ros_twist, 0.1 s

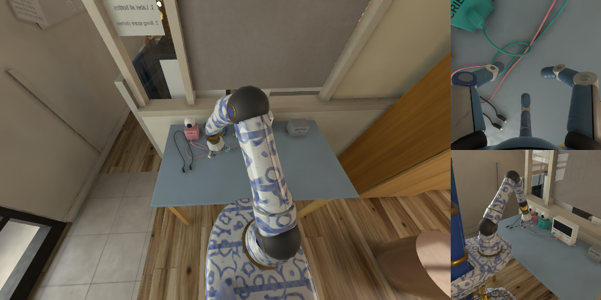R 543 140 75, 25 -11 -96, -93 -32 -20, 64, tips 0 -49 146, 31 18 138, -32 18 138. Base. Camera 14 145 787, 60 -5 -80, -9 -100 0

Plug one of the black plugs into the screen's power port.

twist: {linear: {x: -0.078, y: 0.264, z: -0.005}, angular: {x: 0.07, y: 0.96, z: -0.34}}
gripper: {position: 0.045}
thumb: {thumb_x: 0.000, thumb_y: 0.040, thumb_z: -0.046}
index: {index_x: -0.024, index_y: -0.014, index_z: 0.000}
middle: {middle_x: 0.027, middle_y: -0.014, middle_z: 0.000}
cmd_vel: {linear: {x: 0.000, y: 0.000}, angular: {z: 0.00}}
